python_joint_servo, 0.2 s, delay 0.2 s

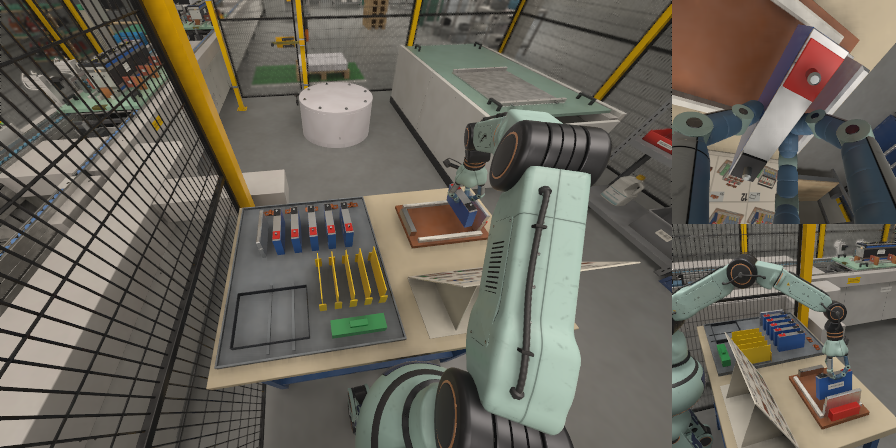R joints 26 47 67 -15 56 72, 565 -345 140, -1 -26 -96, 0 -96 26, 17, tips 0 -28 147, 8 8 142, -6 9 142. Torso joints 319. Base. Camera 45 199 705, 63 -9 -77, -14 -99 0
arm.servo_j([0.457, 0.825, 1.171, -0.254, 0.981, 1.253])
arm.gripper.move(0.017)
arm.move_thumb(0.000, -0.028, 0.147)
arm.move_index(0.008, 0.008, 0.142)
arm.move_middle(-0.006, 0.009, 0.142)
torso.move(0.319)
base.move(0.000, 0.000, 0.000)

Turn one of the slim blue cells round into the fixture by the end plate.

arm.servo_j([0.484, 0.870, 1.132, -0.252, 0.965, 1.227])
arm.gripper.move(0.003)
arm.move_thumb(0.000, 0.011, 0.123)
arm.move_index(0.004, -0.016, 0.132)
arm.move_middle(-0.004, -0.015, 0.133)
